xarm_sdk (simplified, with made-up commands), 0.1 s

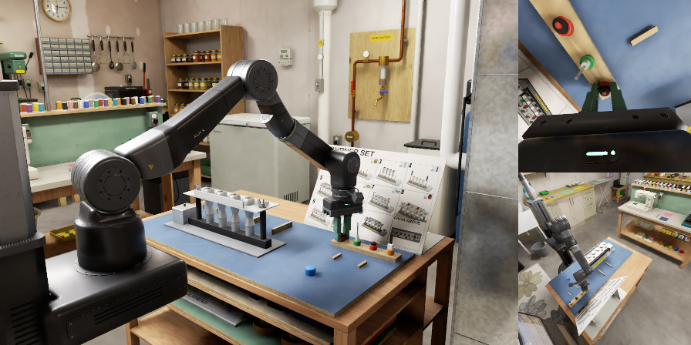R 695 -187 41, 0 0 -100, -91 41 0, 19. Base. Camera -365 -853 524, 71 67 -22, 68 -73 -2
arm.set_servo_cartesian([695.1, -187.0, 41.0, 179.9, 0.2, -114.4])
arm.set_gripper_position(151)
base.move(0.0, 0.0, 0.0)

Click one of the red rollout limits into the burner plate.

arm.set_servo_cartesian([695.0, -187.3, 46.0, 179.9, 0.2, -114.4])
arm.set_gripper_position(113)
